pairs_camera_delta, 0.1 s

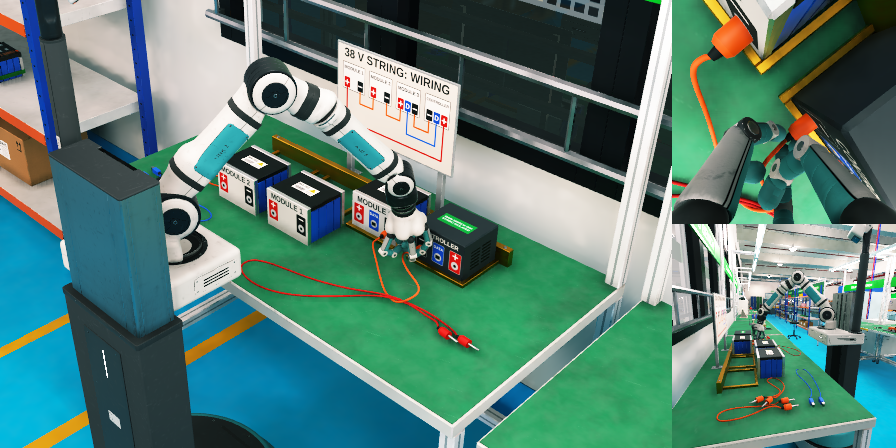R 189 72 2356, 16 72 68, 71 40 -58, 10, tips 0 -10 144, -20 7 93, 5 14 142, -10 11 143, -26 -8 108. Base. Camera 1394, 1 -84 -54

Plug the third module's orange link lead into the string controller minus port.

position x=-1 y=+1 z=-1 grip=+9 thumb thumb_x=+0 thumb_y=-7 thumb_z=+1 index index_x=+0 index_y=-1 index_z=+0 middle middle_x=+4 middle_y=+2 middle_z=+0 ring ring_x=-3 ring_y=+6 ring_z=+2 little little_x=-1 little_y=+0 little_z=+0 | base forward=+0 left=+0 turn_left=+0.0
